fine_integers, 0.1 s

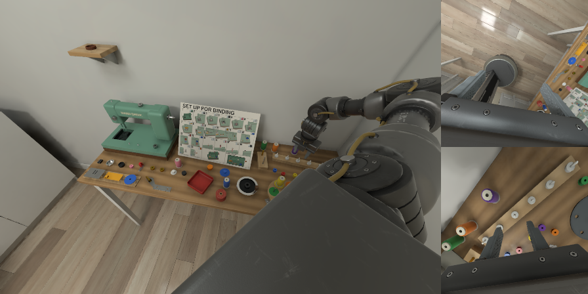R 280 -716 105, 2 -20 -98, -100 -9 0, 48. L 380 280 482, 0 0 -100, 78 -62 0, 110. Base. Camera 112 -50 739, 53 -43 -73, -63 -78 0
28017,-71586,10451,22086,-20240,2255,4804,37970,28003,48155,28264,13681,19,11000,0,0,0

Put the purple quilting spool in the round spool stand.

31051,-75669,9681,20344,-20353,3574,4804,37979,27994,48147,28268,13684,14,11000,-1,0,-1
